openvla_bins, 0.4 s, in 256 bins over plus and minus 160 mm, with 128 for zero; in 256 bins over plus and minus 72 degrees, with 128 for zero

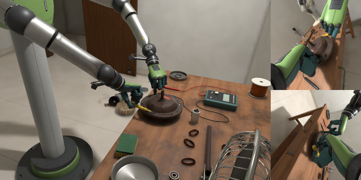R 7 75 963, 44 88 15, 47 -37 80, 3, tips 19 33 106, 20 58 108, 6 46 62, -11 43 55, -22 42 50. L 99 12 1064, 6 96 29, -29 -26 92, 0, tips 21 -44 80, 17 -48 125, 6 -44 75, -10 -40 66, -22 -38 60. Camera 1318, 1 -87 -50

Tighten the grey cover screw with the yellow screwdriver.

130 126 131 128 132 130 0 128 128 128 128 128 128 128 128 128 128 128 128 128 128 128 128 128 128 128 128 128 0 128 128 128 129 128 128 128 128 128 128 128 128 128 128 128
